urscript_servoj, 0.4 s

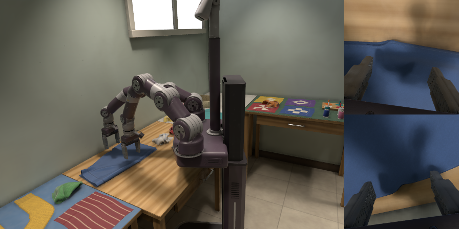R joints -1 61 10 56 -1 52 30, 601 -178 850, 1 -1 -100, 47 88 -1, 83. L joints -34 45 12 91 0 32 2, 426 -58 849, 0 0 -100, 53 85 0, 84. Torso joints 690. Base. Camera -33 1093 1485, 16 -93 -32, -99 -15 -7
servoj([-0.0259, 1.0625, 0.1750, 0.9775, -0.0146, 0.9158, 0.5276]) # right
rq_move(30) # right
servoj([-0.5952, 0.7867, 0.2022, 1.5865, -0.0042, 0.5608, 0.0383]) # left
rq_move(28) # left
set_torso([0.690])
set_base([0.000, 0.000, 0.0000])

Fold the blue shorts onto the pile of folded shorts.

servoj([-0.0410, 1.1553, 0.1547, 0.8997, -0.0041, 0.9279, 0.5652]) # right
servoj([-0.6175, 0.8312, 0.2245, 1.5689, -0.0089, 0.5059, 0.0936]) # left
set_base([0.000, 0.000, -0.0003])
